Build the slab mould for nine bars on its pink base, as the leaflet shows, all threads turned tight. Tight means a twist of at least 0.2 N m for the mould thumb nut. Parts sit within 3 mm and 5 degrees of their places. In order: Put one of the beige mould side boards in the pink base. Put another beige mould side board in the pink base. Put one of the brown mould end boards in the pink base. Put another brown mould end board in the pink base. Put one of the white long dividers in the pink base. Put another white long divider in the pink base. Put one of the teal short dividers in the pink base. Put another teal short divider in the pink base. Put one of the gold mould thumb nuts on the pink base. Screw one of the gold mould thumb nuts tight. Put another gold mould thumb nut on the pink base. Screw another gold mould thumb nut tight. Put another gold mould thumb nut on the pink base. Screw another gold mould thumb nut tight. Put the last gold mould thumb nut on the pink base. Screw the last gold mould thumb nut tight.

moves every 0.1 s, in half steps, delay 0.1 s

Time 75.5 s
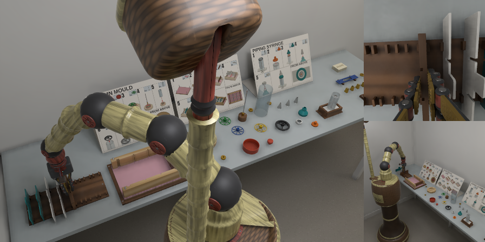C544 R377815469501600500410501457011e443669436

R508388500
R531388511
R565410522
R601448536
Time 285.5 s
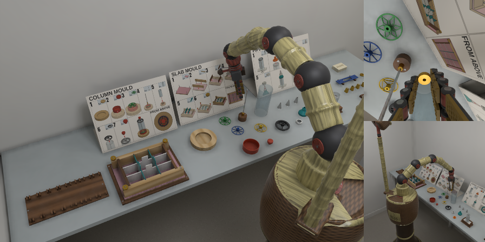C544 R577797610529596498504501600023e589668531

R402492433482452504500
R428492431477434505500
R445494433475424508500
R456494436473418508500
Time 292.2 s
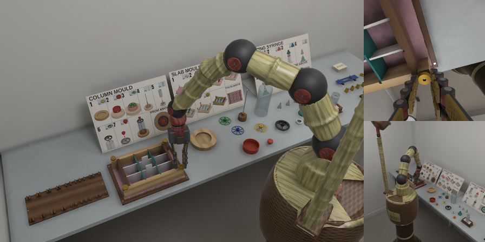C544 R501804496505596472598500518023e550653483

hold
hold
hold
hold
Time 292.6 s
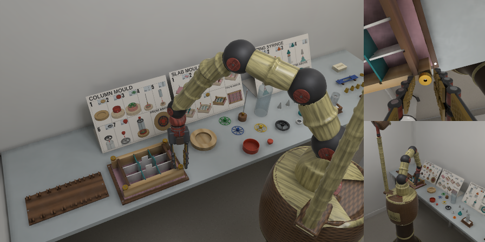C544 R500805496505596472598500518035e550653483

R504496501505488503500
R502498500512470507500
R501498496517454510500
R503498495517448510500
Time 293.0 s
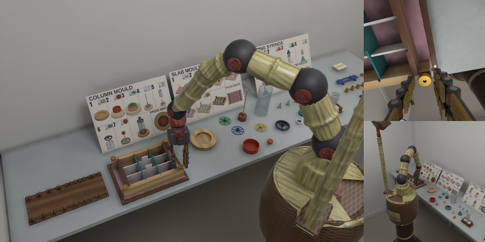C544 R500805496506597477595502531035e550652482

R503498497517446510500
R506500499519448510500
R505498497519448512500
R505500497519448512500
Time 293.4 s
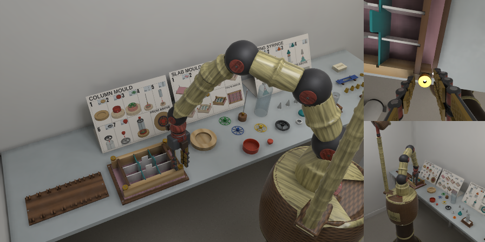C544 R501806495504600493574502567035e551649474

R503498497514458509500
hold
hold
R502496501500500500500
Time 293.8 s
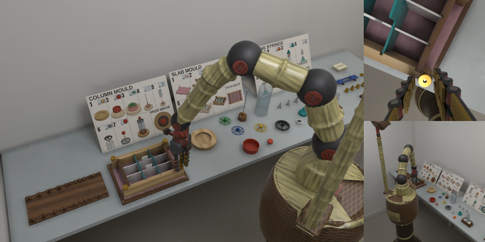C544 R501806495500600500561500580035e552647472

R502496501
R502496500500500500477
hold
hold
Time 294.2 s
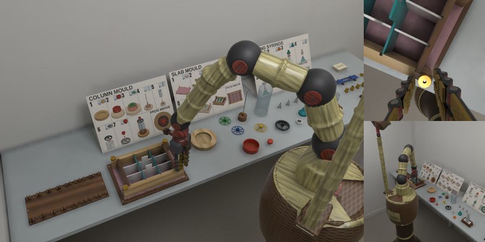C544 R501806495501600500560500580035e552647472

hold
hold
hold
hold
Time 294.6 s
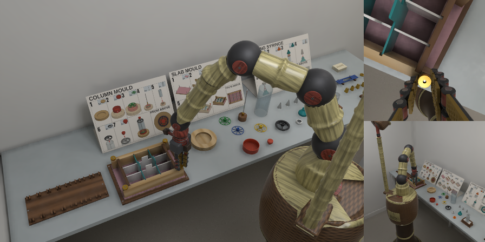C544 R501806495501600500560500580023e552647471

hold
hold
hold
R504496499500508502500
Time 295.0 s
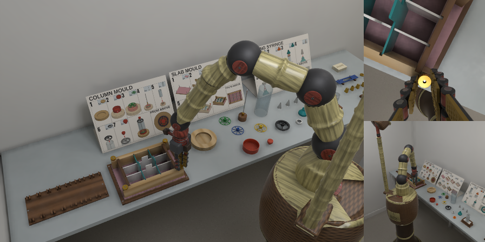C544 R501806495501600500560500580023e552647471

R504498501500550502500
R502498501500596500500
R502498501498624500500
R502498501498628500500
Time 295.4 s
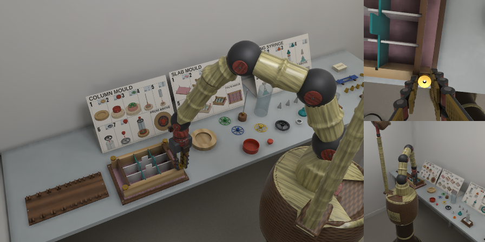C544 R501806495500600500593500537022e552647472

R502498501500630500500
R502498501500630500500
R502498500500630500500
R502498501500630500500
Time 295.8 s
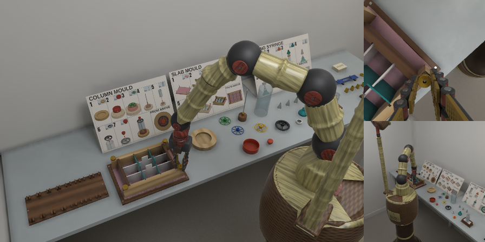C544 R501806495501600500592499460022e552647472

R502498501500628500500
R502498501500628500500
R502498501500630500500
R502498501500630502500
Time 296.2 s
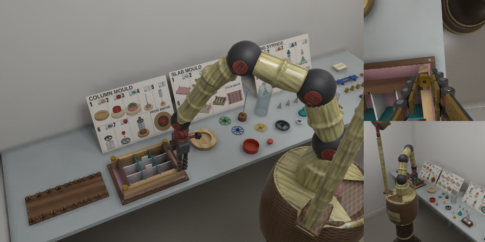C544 R501806495501600500526500404022e552647472

R502498501500630502500
R502498501500630500500
R502498501500630500500
R502498501500630500500
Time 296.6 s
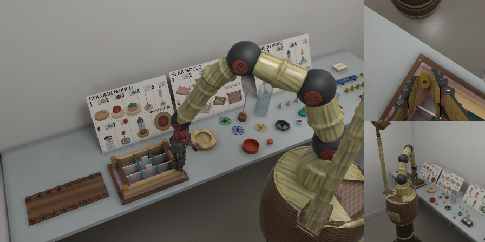C544 R501806495501600500441500420022e552647472

R502498501500628502500
R502498501500628502500
R502498501500630500500
R502498501500630500500
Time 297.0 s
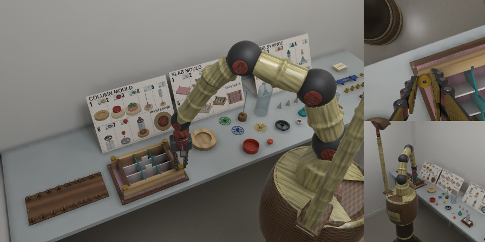C544 R501806495501600500400501496022e552647472

R502498501500630500500
R502498501500630500500
R502498501500630500500
R502498501500628500500
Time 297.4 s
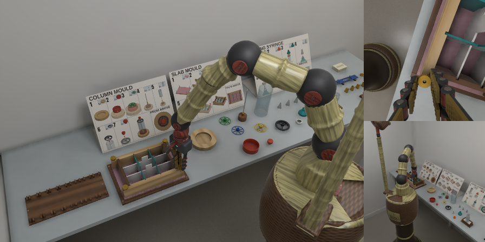C544 R501806495500600499435501576022e552647472

R502498501500628500500
R502498501500622500500
R502498501500580500500
R502498501500534500500
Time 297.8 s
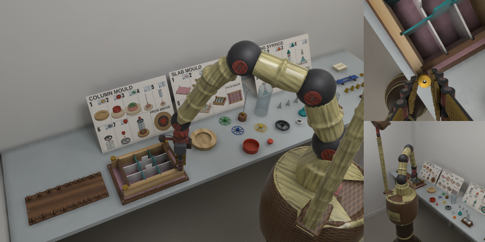C544 R501806495500600500515500599022e552647472

hold
hold
R504498501500498500510
R504498501500498500507
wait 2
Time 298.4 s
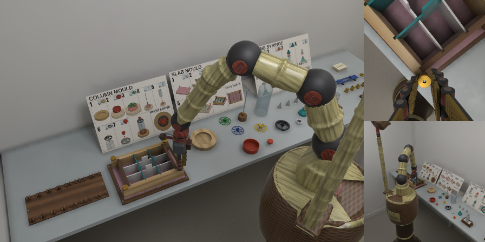C544 R501806495500600500521500598022e552647472

hold
R502498500
R502496500500492500500
R504496499500450500500
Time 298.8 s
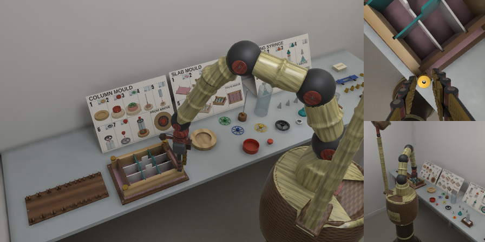C544 R501806495500600500520500598030e552648472

R504494499500404500500
R504494499500376500500
R502496500500370500500
R504496501500370500500
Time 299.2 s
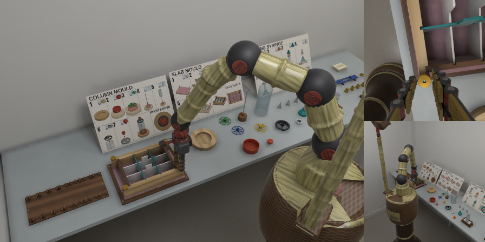C544 R501806495501600500457500590030e552647472

R504498501500372500500
R504496501500372500500
R502496500500370500500
R502496500500370500500
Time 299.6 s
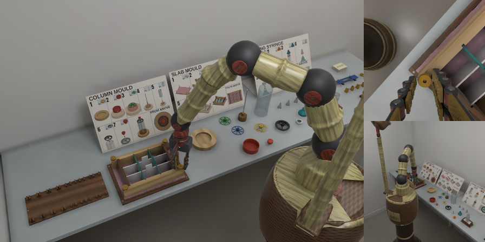C544 R501806495501600500403501522030e552647472

R502496501500370500500
R504498501500372500500
R502496501498372500500
R502496501500370500500
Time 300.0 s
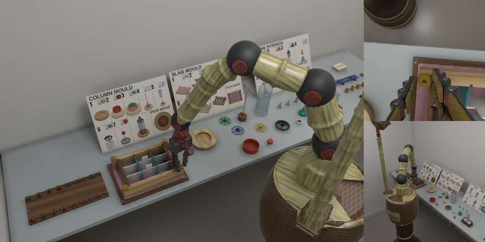C544 R501806495501600500422501438030e552647472

R502496501500370500500
R504498499500370500500
R502498500500372500500
R502496500500372502500
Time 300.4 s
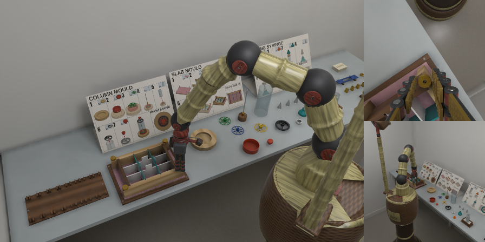C544 R501806495501600500500500400030e552647472

R502496500500370502500
R502496501500370500500
R502496501500370500500
R502496500500372500500
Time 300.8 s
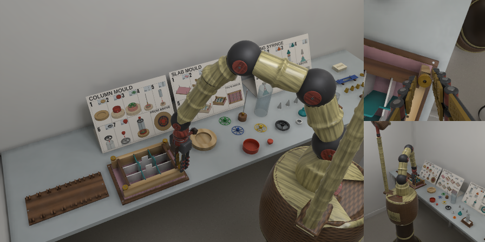C544 R501806495501600500578499438030e552647472

R504496499500372500500
R504496499500370502500
R504496499500370502500
R504498499500370500500
